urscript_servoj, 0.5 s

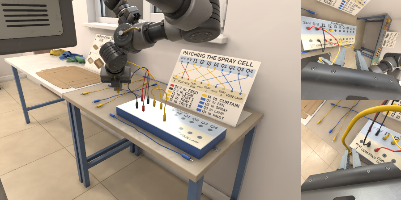R joints 71 8 -111 114 -37 -55 123, 412 73 902, 41 49 -77, 74 -67 -3, 11. L joints 84 34 -84 109 -51 2 -21, 520 39 1091, 10 -68 -73, -13 -73 67, 30. Torso joints 830. Base. Camera -83 -600 1208, 66 64 -40, 70 -71 1
servoj([1.2474, 0.1373, -1.9435, 1.9843, -0.6531, -0.9527, 2.1484]) # right
rq_move(230) # right
servoj([1.4676, 0.5971, -1.4625, 1.9095, -0.8967, 0.0349, -0.3688]) # left
rq_move(185) # left
set_torso([0.830])
set_base([0.000, 0.000, 0.0000])

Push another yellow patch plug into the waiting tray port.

servoj([1.1877, 0.0894, -2.0168, 1.7006, -0.4075, -0.8436, 1.9286]) # right
rq_move(255) # right
servoj([1.4987, 0.6154, -1.4537, 2.0383, -0.9399, -0.1697, -0.1338]) # left
set_base([0.000, 0.000, -0.0004])
